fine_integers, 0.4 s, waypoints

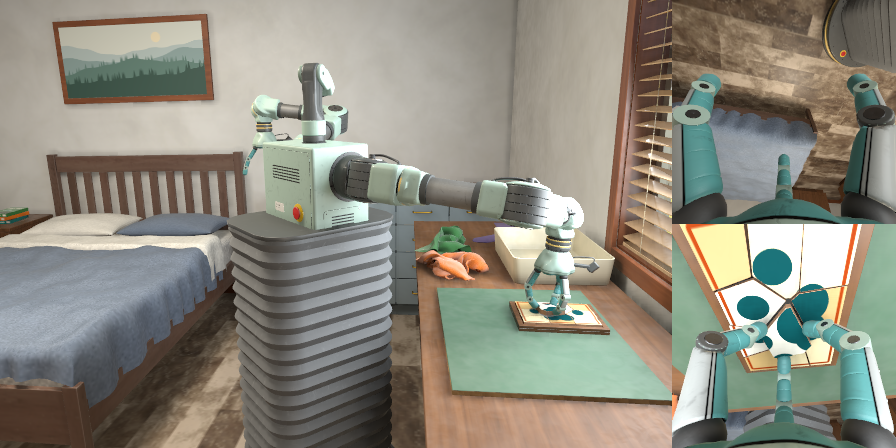R 433 -463 52, -7 5 -100, -98 -18 6, 47, tips 0 -30 147, 28 16 146, -27 16 147. L 165 587 323, 0 0 -100, 0 -100 0, 142, tips 0 82 147, 71 -41 147, -71 -41 147. Base. Camera -708 -1206 584, 54 81 -23, 83 -56 -3
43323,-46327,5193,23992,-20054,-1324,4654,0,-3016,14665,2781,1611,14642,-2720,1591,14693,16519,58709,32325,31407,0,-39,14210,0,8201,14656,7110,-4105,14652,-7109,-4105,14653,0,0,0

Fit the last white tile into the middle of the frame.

43592,-46483,4918,23865,-20173,-1384,3200,0,-2399,14492,2187,1259,14479,-1896,931,14395,16455,58703,32369,31405,-1,-15,14210,0,8202,14656,7110,-4105,14652,-7110,-4106,14652,-4,12,2
